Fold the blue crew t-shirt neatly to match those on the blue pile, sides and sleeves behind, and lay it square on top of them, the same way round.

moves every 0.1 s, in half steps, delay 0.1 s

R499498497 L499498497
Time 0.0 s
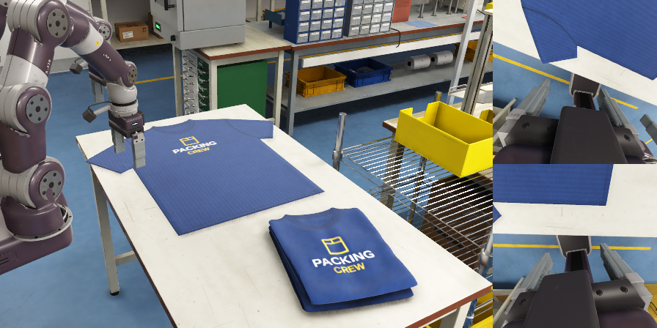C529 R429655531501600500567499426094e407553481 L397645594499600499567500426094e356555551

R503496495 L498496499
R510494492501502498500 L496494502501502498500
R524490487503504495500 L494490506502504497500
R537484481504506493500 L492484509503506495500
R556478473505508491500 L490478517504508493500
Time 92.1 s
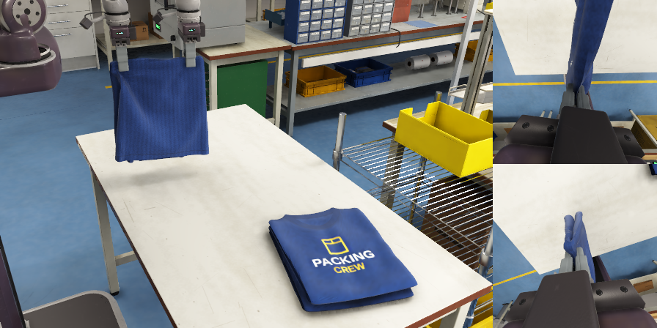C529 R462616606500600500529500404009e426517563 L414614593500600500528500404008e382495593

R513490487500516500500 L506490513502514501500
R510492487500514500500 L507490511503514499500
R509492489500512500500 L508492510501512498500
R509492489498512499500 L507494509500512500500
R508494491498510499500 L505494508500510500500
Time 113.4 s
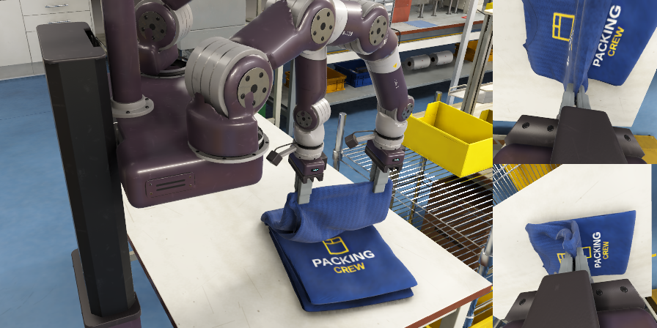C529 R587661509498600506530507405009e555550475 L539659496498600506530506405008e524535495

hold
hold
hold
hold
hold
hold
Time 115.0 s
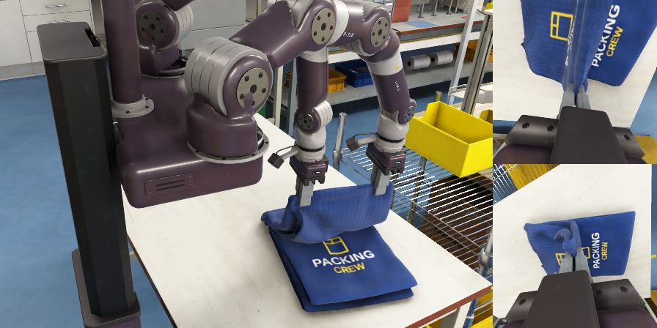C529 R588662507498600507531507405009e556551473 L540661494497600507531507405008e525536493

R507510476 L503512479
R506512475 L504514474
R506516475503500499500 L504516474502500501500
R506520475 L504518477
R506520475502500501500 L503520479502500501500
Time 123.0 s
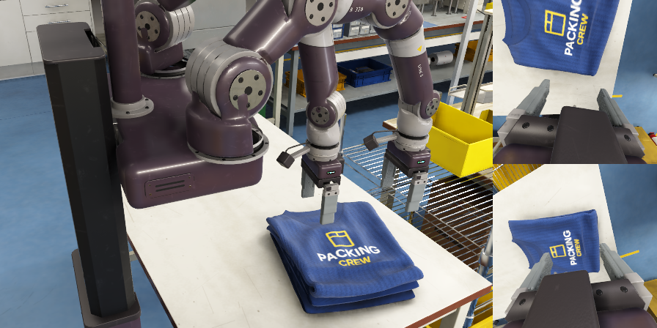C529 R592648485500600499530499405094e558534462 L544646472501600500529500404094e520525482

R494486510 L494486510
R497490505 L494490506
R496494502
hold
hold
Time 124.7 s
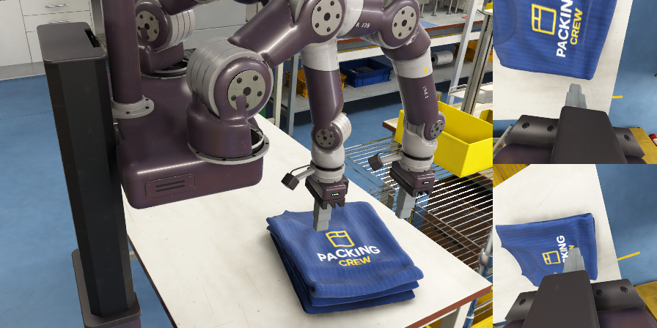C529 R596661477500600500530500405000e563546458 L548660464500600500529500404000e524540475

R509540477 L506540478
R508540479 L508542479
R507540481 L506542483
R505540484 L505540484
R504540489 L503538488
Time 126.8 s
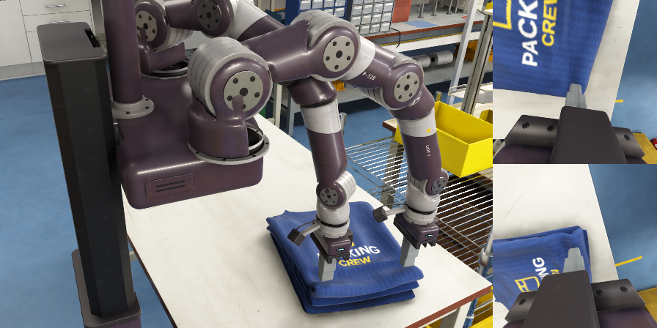C529 R600687468500600500529500404000e567568454 L552685456500600500529500404000e525565471

R499508497 L499508497
R499508497 L499510497
R499508497 L498510496
R498508499 L499508497500500500500
R498508499 L499508497
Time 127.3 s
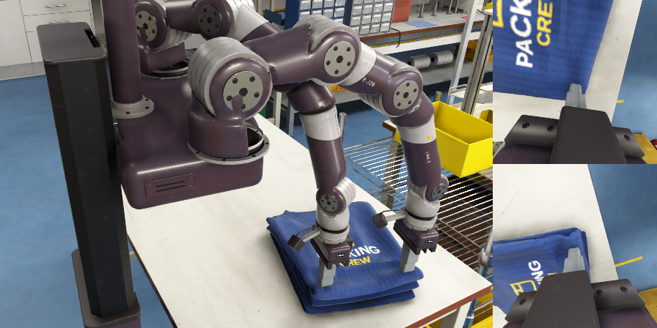C529 R600689467500600500529500404000e567571453 L552688455500600500529500404000e525569470

R499508497 L499508497
R499508497 L497508498
R498508499 L497510498
R497508498 L498510499
R498508499 L500508500
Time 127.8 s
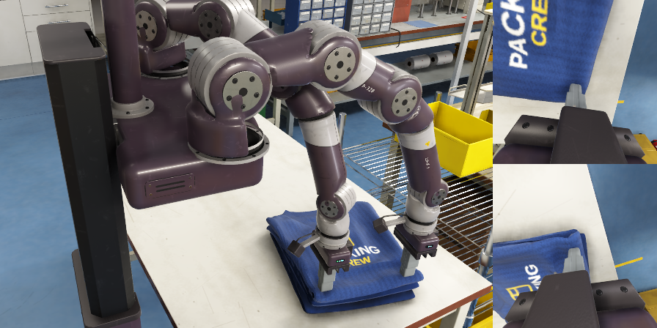C529 R600692467500600500529500404000e567574453 L552691454500600500529500404000e524572470

R498510499 L497508501
R498508499 L497508501
R497504501
L497502501
L497500501
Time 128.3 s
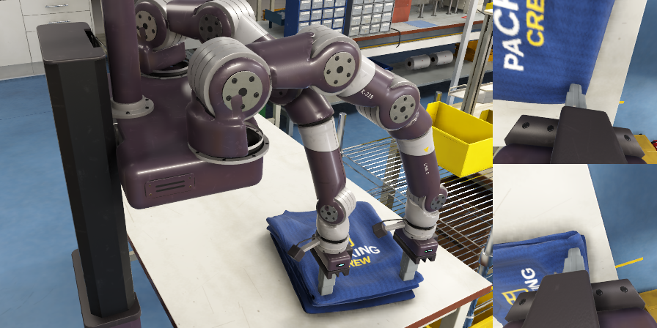C529 R600694466500600500529500404000e567577452 L552693454500600500529500404000e524574470

hold
hold
R499494502 L497496501
R499488502502500501500 L497490501
R497478501 L497480501
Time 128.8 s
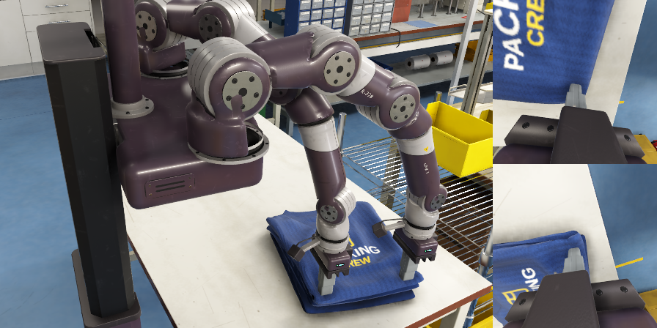C529 R600693467500600500529500404000e567576452 L552691454500600500529500404000e524573470

R497468501 L499468502
R497458501 L497458501
R495450501 L496452502
R495446504 L495448504
R493448508 L495446509
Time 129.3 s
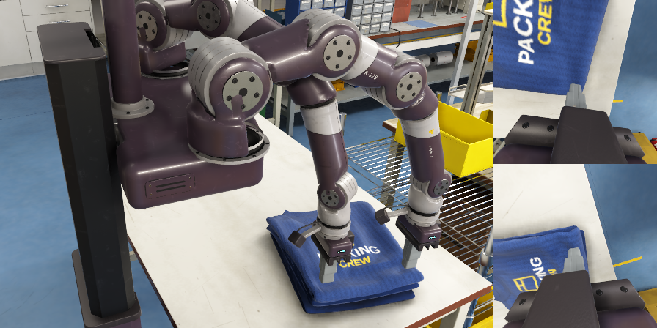C529 R600682467500600501529501404000e568564453 L552681454500600500529500404000e525561470

R490448513 L492448514
R488448516500500500540 L491448515500500500540
R488446521500500500540 L488448521500500500540
R484446523499500502540 L487446522500500500540
R483446525499500502540 L485446526501500503540
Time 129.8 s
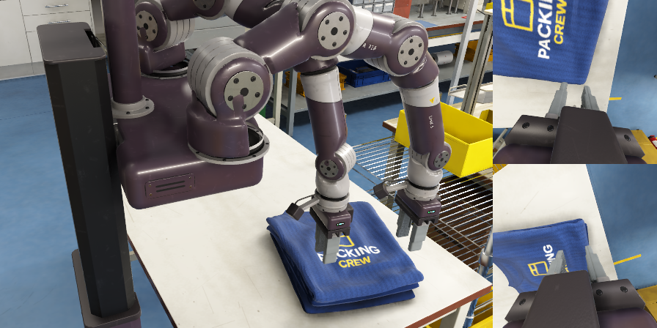C529 R597667472500600500529500404072e565550455 L549665459501600499529499404054e524546473

R482446526500500500536 L483446527501500503540
R481446528 L482448529502500501525
R480446530 L481448531
R480446530 L481446531
R481446531 L481448531
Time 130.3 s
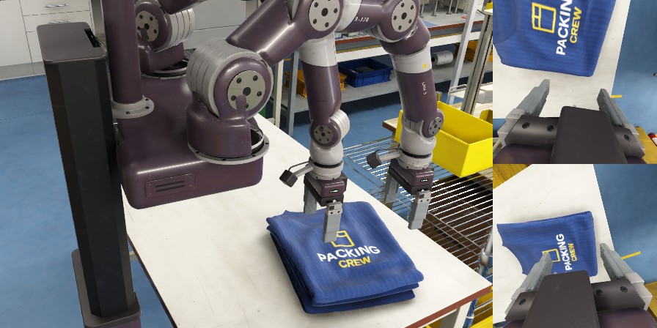C529 R593654479500600500529500404094e560537459 L545652466500600500529500404094e521531478

R481446531 L481448531
R480448530 L484448530
R483456525 L485454526
R486464520 L488464521
R490474513 L491476515
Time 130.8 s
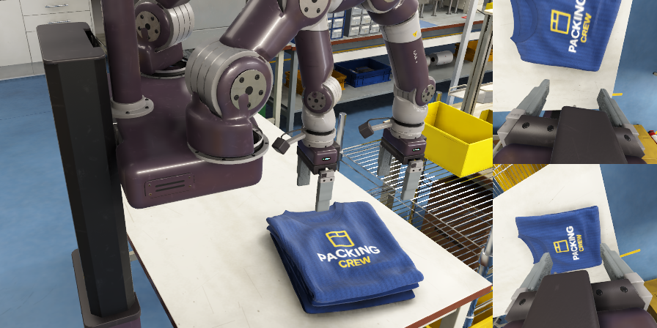C529 R589641486500600500529500404094e554528462 L541640474500600500529500404094e516519484

R493484508 L493486508
R497494505 L496492502
hold
hold
hold
hold
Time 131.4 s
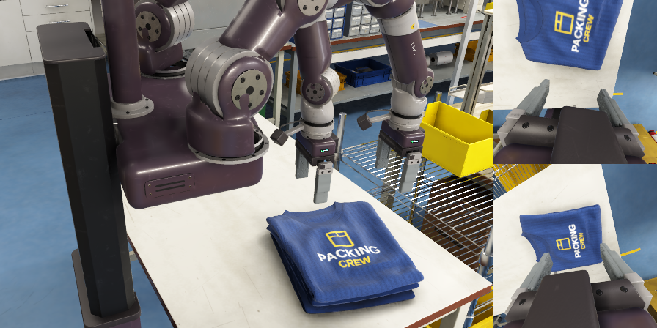C529 R589640487500600500529500404094e553526462 L541638475500600500529500404094e515517485

hold
R497498498
hold
hold
hold
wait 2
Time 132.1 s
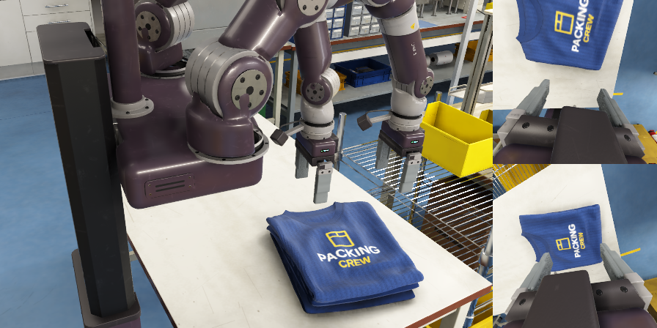C529 R589640487500600500529500404094e553526462 L541638475500600500529500404094e515517485

hold
hold
hold
hold
hold
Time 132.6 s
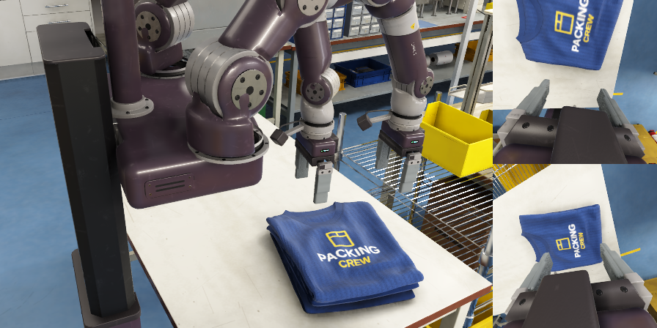C529 R589640487500600500529500404094e553526462 L541638475500600500529500404094e515517485

done
